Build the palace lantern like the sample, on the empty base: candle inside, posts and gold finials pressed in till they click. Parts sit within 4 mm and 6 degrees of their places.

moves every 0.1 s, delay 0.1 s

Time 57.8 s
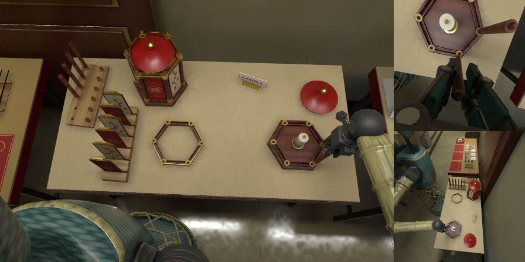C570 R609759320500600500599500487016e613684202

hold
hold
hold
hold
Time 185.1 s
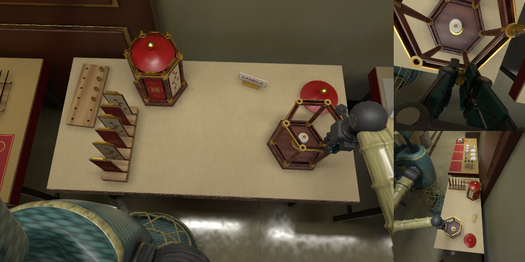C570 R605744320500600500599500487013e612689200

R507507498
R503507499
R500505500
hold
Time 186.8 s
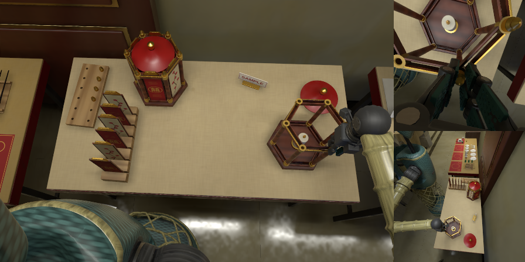C570 R608749320500600500599500487013e612689200

R499505500
R499506500
R499508500
R500510500
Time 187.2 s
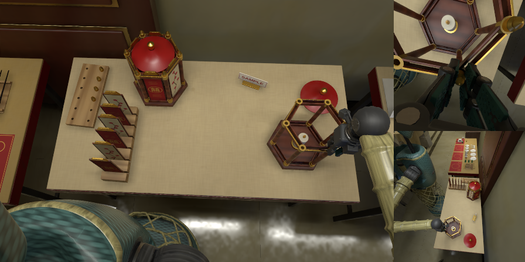C570 R608749320500600500599500487013e612689200

R500511500
R500513500
R500516500
R501501501
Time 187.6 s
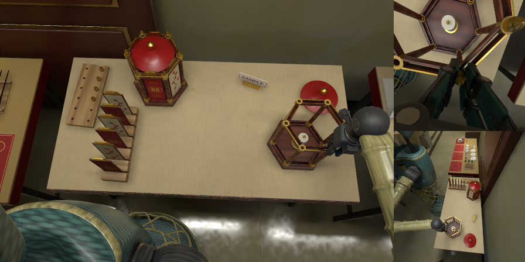C570 R608749320500600500599500487013e612689200

R500501500
hold
hold
hold
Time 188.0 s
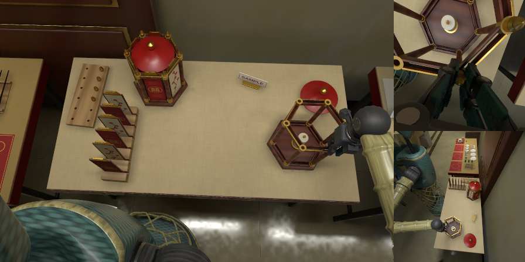C570 R608749320499600500599501487013e612689200

hold
R499499500
hold
hold
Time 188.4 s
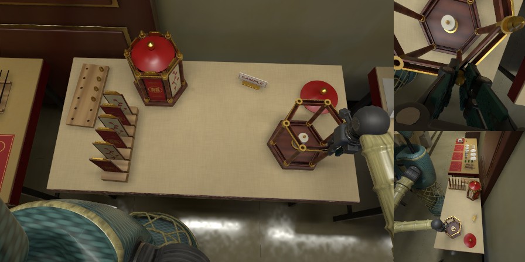C570 R608749320500600500599500487013e612689200

hold
hold
hold
hold
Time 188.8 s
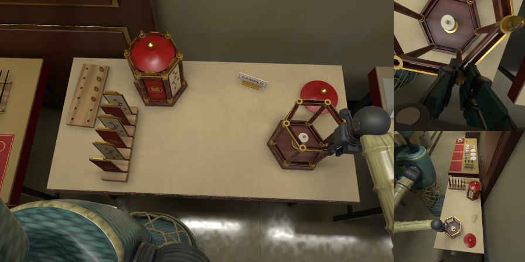C570 R608749320500600500599500487013e612689200

hold
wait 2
R499499500500500500511
hold
hold
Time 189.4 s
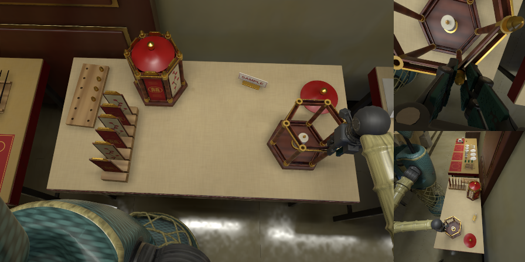C570 R608749320500600500599500487024e612689200

R499500500
R499499500
R499498500
R499498500
hold
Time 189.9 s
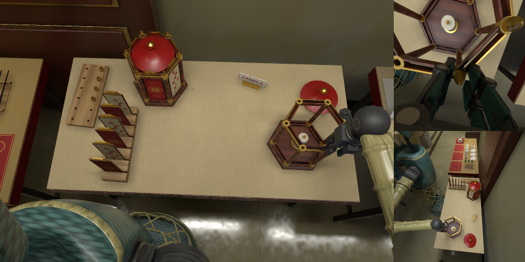C570 R608749320500600500599500487024e612689200

hold
hold
R498499500500500500476
hold
R499499500
